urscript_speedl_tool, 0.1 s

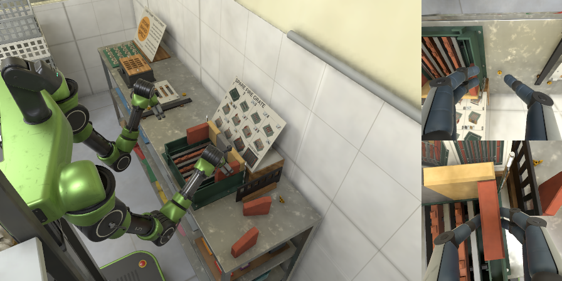R 85 1107 910, 46 87 16, 45 -7 -89, 24, tips 0 -23 144, 12 19 145, -12 18 147. L -253 1001 1188, 27 96 11, -38 0 92, 43, tips 0 30 145, 12 -29 146, -12 -29 146. Base. Camera 1247, 1 71 70, 100 -1 0

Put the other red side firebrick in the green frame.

speedl(in_tool([-0.006, 0.004, 0.002, 0.00, 0.00, 0.00]), a=5) # right
rq_move(235) # right
set_thumb([0.000, 0.000, 0.000]) # right
set_index([0.000, 0.000, 0.000]) # right
set_middle([0.000, 0.000, 0.000]) # right
speedl(in_tool([0.000, 0.000, 0.000, 0.00, 0.00, 0.00]), a=5) # left
rq_move(168) # left
set_thumb([0.000, 0.000, 0.000]) # left
set_index([0.000, 0.000, 0.000]) # left
set_middle([0.000, 0.000, 0.000]) # left
set_base([0.000, 0.000, 0.00])
